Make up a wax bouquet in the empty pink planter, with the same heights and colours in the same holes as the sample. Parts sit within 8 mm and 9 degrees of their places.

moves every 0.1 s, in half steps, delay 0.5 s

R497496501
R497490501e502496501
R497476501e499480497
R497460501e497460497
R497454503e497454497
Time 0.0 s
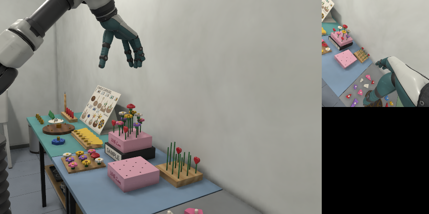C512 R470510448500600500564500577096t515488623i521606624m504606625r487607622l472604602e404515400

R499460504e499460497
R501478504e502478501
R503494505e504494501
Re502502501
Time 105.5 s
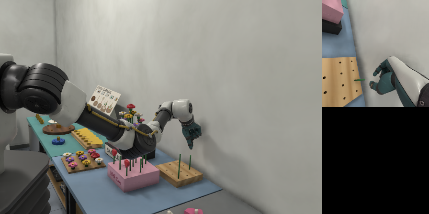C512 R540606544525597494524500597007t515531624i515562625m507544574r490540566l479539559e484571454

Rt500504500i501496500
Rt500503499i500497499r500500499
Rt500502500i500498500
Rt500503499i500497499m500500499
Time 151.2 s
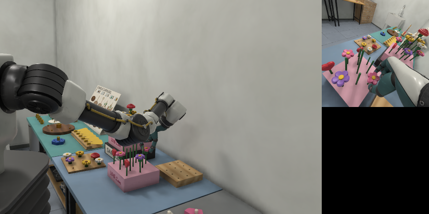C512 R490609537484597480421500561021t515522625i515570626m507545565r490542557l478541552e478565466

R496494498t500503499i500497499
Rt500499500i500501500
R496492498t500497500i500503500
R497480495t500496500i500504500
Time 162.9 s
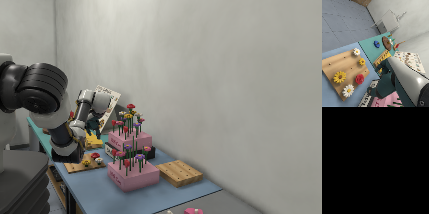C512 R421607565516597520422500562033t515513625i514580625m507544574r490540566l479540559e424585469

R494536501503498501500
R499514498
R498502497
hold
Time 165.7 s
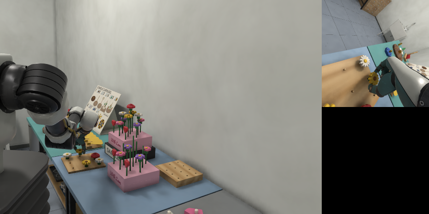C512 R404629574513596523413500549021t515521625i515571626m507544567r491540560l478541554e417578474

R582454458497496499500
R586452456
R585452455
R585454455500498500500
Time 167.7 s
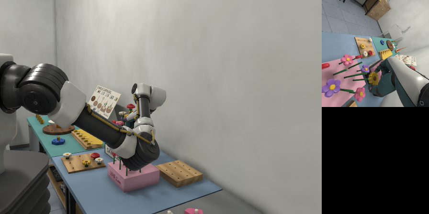C512 R478594537511597523410500544022t515521625i515571626m507545564r490541558l478541553e487575445

R496504498
R496508498
R499508498
R499508498
R499508498
R497508499
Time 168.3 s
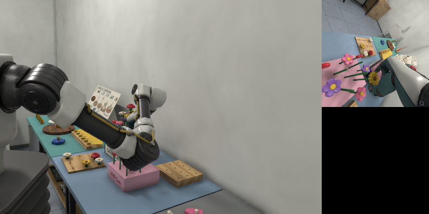C512 R478594537511597523410500544022t515521625i515571626m507545564r490541558l478541553e487575445

R497506499
R496504498
R496502498
hold
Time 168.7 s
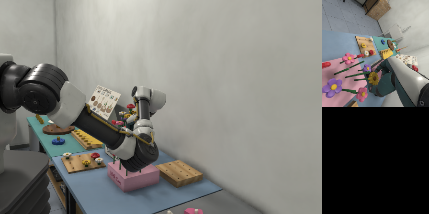C512 R478597537511597523410500544022t515521625i515571626m507545564r490541558l478541553e486576444

hold
R499496498t501505499i501495499r500501500
R499494498t500501500i500499500r500501500
Rt500498500i500502500r500499500
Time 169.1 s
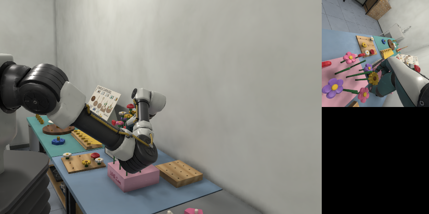C512 R478599537511597523410500544022t515521625i515571626m507545564r490541558l478541553e486577444

R497492499t500496500i500504500r500499500
R496482498t500494500i500507500m500500501r500499501l500500501
R494468499t500494500i500507500m500499505r500500504
R486460504m500500506r500499504l501497503
R470462509500498500500t500499500m500500506r500498503l501498504
R442474520500496500500m500499505r500499503l500500503
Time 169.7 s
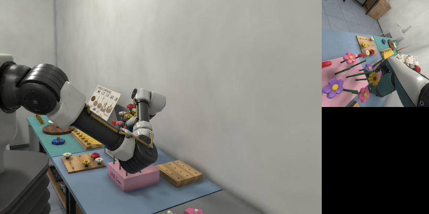C512 R478599537511597523410500544024t515520625i515572626m507545564r490541558l478541553e486577444

R416486531500492500500l500500503
R399496539500492500500r500500502
R398504540500492500500r500500502
R397514538500490500500l500500501
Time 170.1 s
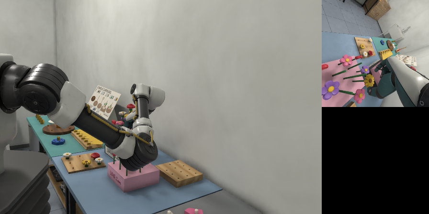C512 R476593538511597523410500544033t515514625i515580626m507544570r490540561l479540555e486576446

R402524535501490497500r500501501
R408540534502492499500m499500501r500501501
R421558528500492500500
R443580519500494500500
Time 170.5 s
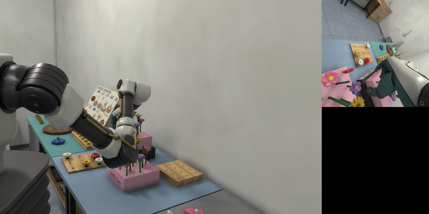C512 R458591545510597524408500539032t515514625i515580626m507543574r490539564l479539558e470581457

R467594511502496499500
R486596504
R497586499
R498564497
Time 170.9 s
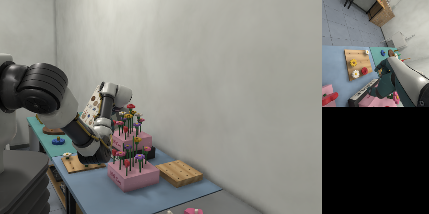C512 R436601554508597524405500532032t515514625i515580626m506543574r490540566l478539559e444585467

R498540497
R499514498
R499502498
hold
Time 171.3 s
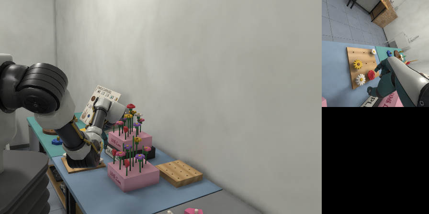C512 R431619556508597524405500530032t515514625i515580626m506543574r490540566l478539559e439588465

hold
R498510497
R498526497t500505500i500495500
R498534497
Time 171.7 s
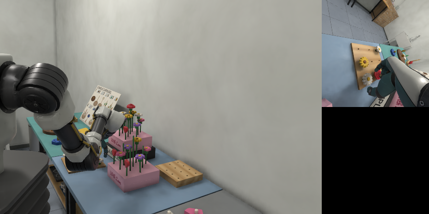C512 R432627556508597525405500530032t515514625i515580626m506543574r490540566l478539559e439590462

R499526498t500505500i500495500
R499514498t500504500i500494500
Rt500504500i500494500
Rt500504500i500494500
R499496498t500502499i500497499
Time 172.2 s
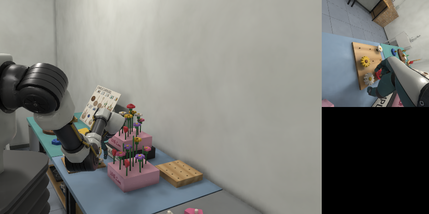C512 R432631555508597525405500530029t515516625i515577626m506543574r490540566l478539559e438590462

Rt500506499i500494499m500500498r500500498l501500499
Rt500508498i500492498m501500497r500500497l501500497
Rm501500497r500500497
Rt500508499m500500497r500500497
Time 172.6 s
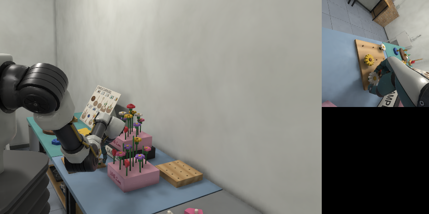C512 R432634556508597525405500530022t515520625i515572626m506543574r490540566l478539559e438591462

R499494498i501492499m500500497r500500497l500500498
R499482498m500500497r500500497l500500498
R499464498
R503442493500506500500m500500497r500501498l500501498
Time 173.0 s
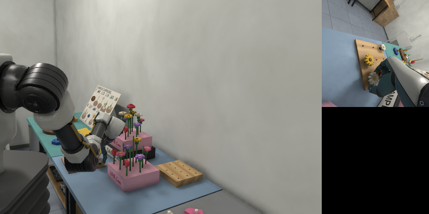C512 R432635556508597525405500530021t515521624i515571626m506543573r490540564l479539558e438591462

R509424488500512500500
R520414478500518500500
R533410470500522500500m500501498r499501499l500501499
R547412459498526501500
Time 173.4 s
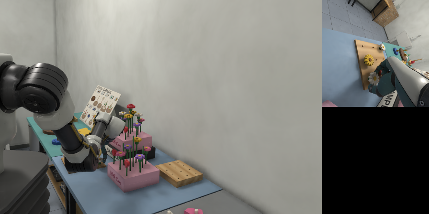C512 R432633556508597525405500530021t515521624i515571626m507543569r490540561l479539555e438590462

R555420452498526501500
R559430447500524500500r500501499
R564434444500526500500
R566442443500526500500
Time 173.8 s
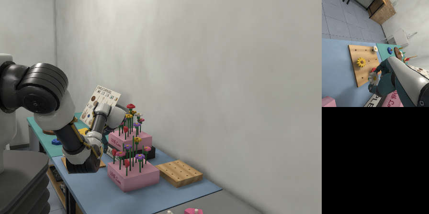C512 R434619553510596524407500538021t515521624i515571626m507543566r490541559l479540553e440591460

R565450446497524499500
R555466452498516501500
R542484462500510500500
R523502476
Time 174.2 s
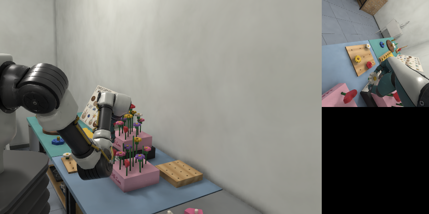C512 R446602544514596522416500555021t515521624i515571626m507544564r490542558l478541553e453593454

R508512490
R501510497
hold
hold
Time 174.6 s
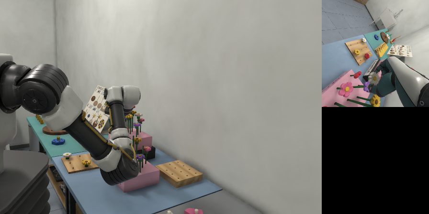C512 R460592532517597519427500568021t515521624i515571626m507544564r490542558l478541552e475587442

hold
R497500499
R497504499
R497508499
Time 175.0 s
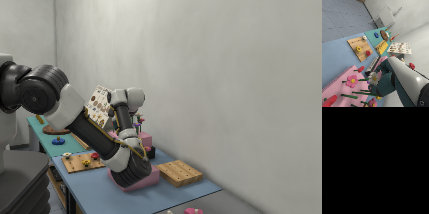C512 R464594529518597519428500569021t515521624i515571626m507544564r490542558l478541552e482585436

R497510499
R497508499
R497508499
R501506497
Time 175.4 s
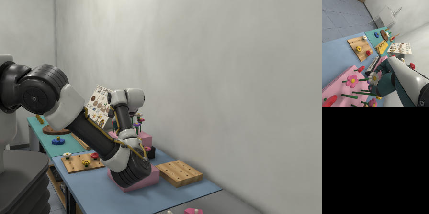C512 R464595529518597519428500569021t515521624i515571626m507544564r490542558l478541552e481585436

R503506498
R505504497
R503504498
R499502498
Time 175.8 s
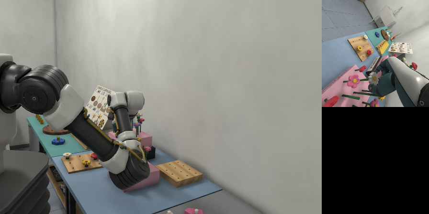C512 R464597529518597519428500569021t515521624i515571626m507544564r490542558l478541552e481586435

R497500499
hold
hold
Rt499505499i501495499
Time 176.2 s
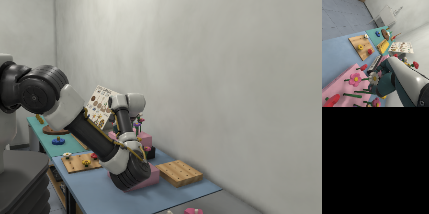C512 R465599529518597519428500569021t515521624i515571626m507544564r490542558l478541552e482586434

R497496499t500501500i500499500
Rt500498500i500502500
R497494499t501496500i500504500
R497482499t500492500i500508500m500500502r500500501l500499501
R497468499t500493500i500508500m500499505r500500503
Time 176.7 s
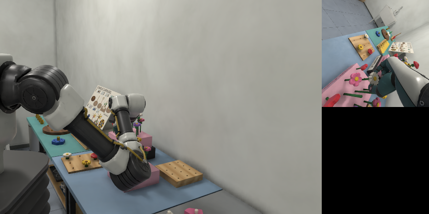C512 R465599529518597519428500569021t515521624i515571626m507544564r490542558l478541552e482586434

R490456504500498500500t500497500i500505500m500500506r500500504l501498503
R478454506500494500500i500501500m500500506r500500504l501498503
R456470516500486500500m500500505r500500503l501499505
R435492524500478500500l500500504
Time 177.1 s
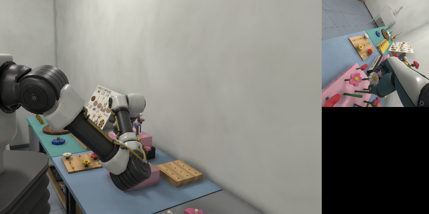C512 R465599529518597519428500569024t515519625i515573626m507544564r490542558l478541552e482586434

R421512532500470500500r500500502
R413528535500464500500
R412538533500462500500r500499501
R416544531500462500500r500499501
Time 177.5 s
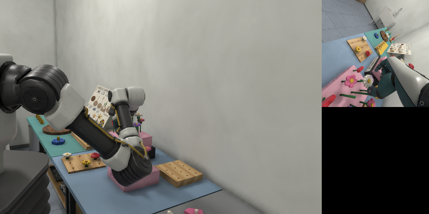C512 R462590530517597520426500567033t515514625i515580626m507544572r490542562l479539556e478586441

R419548529500464500500
R424554529502464499500r500499501
R428564528502462499500
R437572523500462500500
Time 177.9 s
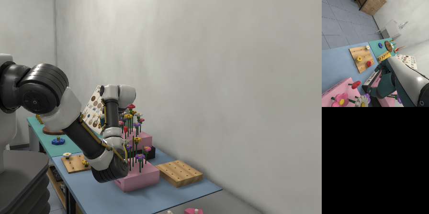C512 R448594536513597522414500551033t515514625i515580626m507543574r490542564l478539559e461591451

R453576515500468500500
R469574510502476499500
R484556505502488499500
R493534500
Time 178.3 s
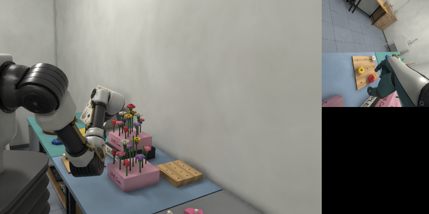C512 R430605543506597525403500525033t515514625i515580626m507543574r490541565l478539559e442592459

R496516498500498500500
hold
hold
R499496498
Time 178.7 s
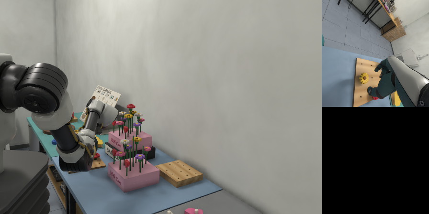C512 R419622548501597525400500501033t515514625i515580626m507543574r490540566l478539559e433591462

R499498498
R499512498
R499526498t500505500i500494500
R498532497
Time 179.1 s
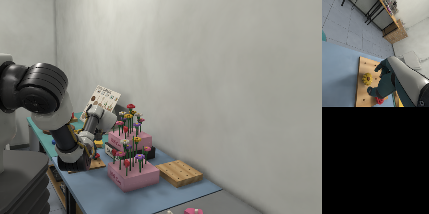C512 R418627548500597525400500499033t515514625i515580626m507543574r490540566l478539559e432591462

R499528498t500505500i500494500
R499516498t500504500i500493500
Rt500504500i500493500
Rt500504500i500492500
R498496497t500501500i500496499
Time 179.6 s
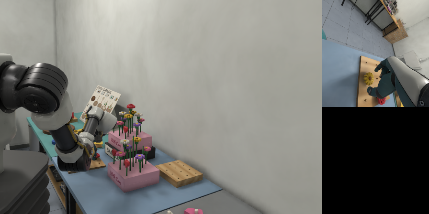C512 R418630548500597525400500499031t515515625i515579626m507543574r490540566l478539559e432591462

Rt500506499i501492498m500500499r500500499l500500499
Rt501508498i502491497m500500497r500500497l501500497
Rt501510498i502490498
Ri501491498m500500497r500500497l501501497
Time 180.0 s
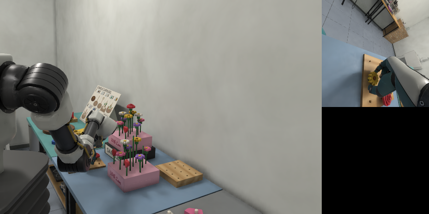C512 R418635548500597525400500499022t515520625i515571626m507543574r490540566l478539559e432591462

R499494498t501509499m500500497r500500497l501500498
R499482498m500500497l500500498
R499464498m500500497r500500497l500500498
R499440498
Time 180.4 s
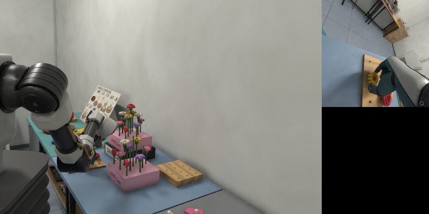C512 R418635548500597525400500499021t515520625i515569626m507544573r490540564l479539558e432591462

R501418497m500500497r500501498l500501498
R513406490
R528402480500498500500
R549408469m500501499r500501499l500501500
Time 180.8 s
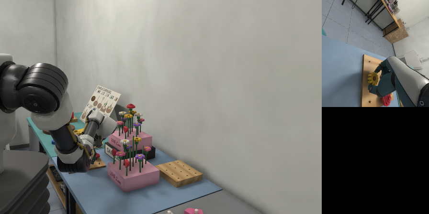C512 R418632548500597525400500499021t515520625i515569625m507544568r490540561l479539555e432591462

R566420462500496500500
R576434455
R581444452
R583452448498498501500
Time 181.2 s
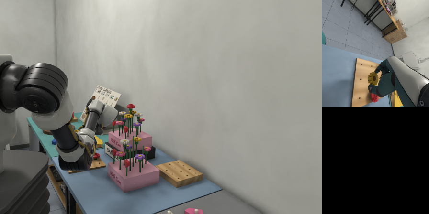C512 R420618547500597526400500499021t515520625i515569625m507544565r490541558l479540553e434590463

R585454447500496500500
R586458449500496500500
R586462449
R588470448498498501500
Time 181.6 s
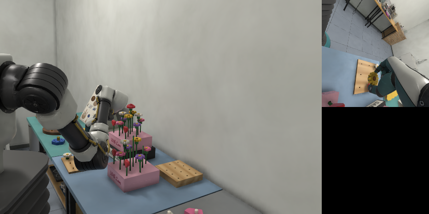C512 R435599539500596526400500497021t515520625i515569625m507545564r490542558l478541552e455588460

R582480449
R569500460500498500500
R548520471
R526530484
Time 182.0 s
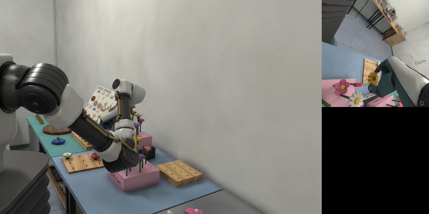C512 R454591528499596526400501495021t515520625i515569625m507545564r490542558l478541552e482578448

R510526494
R502516499
hold
hold
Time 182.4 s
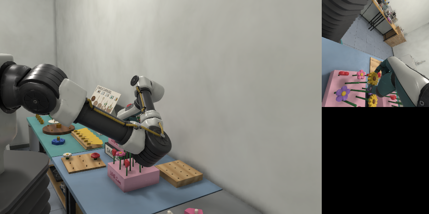C512 R470588519499597526400500494021t515520625i515569625m507545564r490542558l478541552e497567437

hold
R496498498
R494500499
R493504500
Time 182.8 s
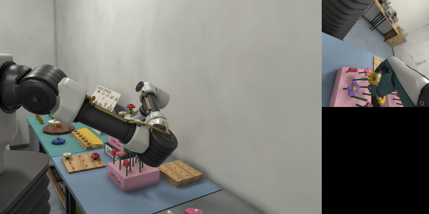C512 R473594517499597526400500493021t515520625i515569625m507545564r490542558l478541552e499565433

R494506499
R497508499
R499508498
R501508497
R502506496
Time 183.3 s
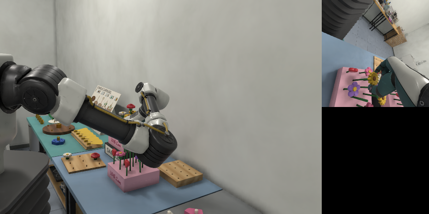C512 R473595517499597526400500493021t515520625i515569625m507545564r490542558l478541552e499566433

R502504496
R501504497
R499502498
hold
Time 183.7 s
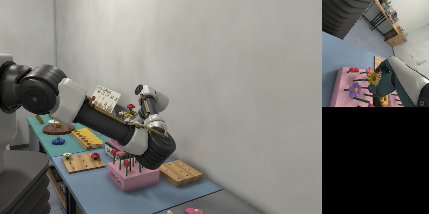C512 R473597517499597526400500493021t515520625i515569625m507545564r490542558l478541552e498567432

hold
hold
hold
Rt500506499i501494499
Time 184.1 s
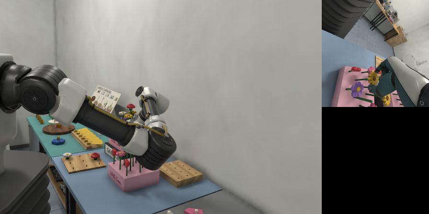C512 R474599516499597526400500493021t515520625i515569625m507545564r490542558l478541552e499567432

R497494499t500501500i500499500
Rt500498500i500502500
R497494499t500496500i500504500
R499482498t500494500i500508500m500500501r500500501l500500501
R496466498t500493500i500509500m500499505r500500503l500499504
R488454503t500497500i500506500m500499507r500499504l500499503
R475454509498502501500m500499507r500500504l500500503
R449468517497508502500r499501503l500500502
